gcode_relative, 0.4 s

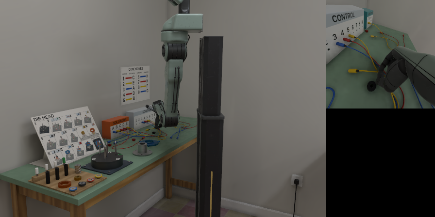R 181 -588 31, 27 -21 -94, -61 -80 0, 0, tips 22 45 129, 25 62 131, 8 53 78, -14 50 70. Base. Camera 132 1633 586, 1 -98 -18, -100 -1 0

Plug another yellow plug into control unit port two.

G91 G1 X-0.7 Y0.1 Z-1.0 A0.0 B0.0 C0.0 S23.0
M100 (thumb) -0.6 -22.8 2.1
M100 (index) -4.1 28.4 2.2
M100 (middle) 0.0 -1.1 9.6
M100 (ring) 0.1 -2.0 9.4
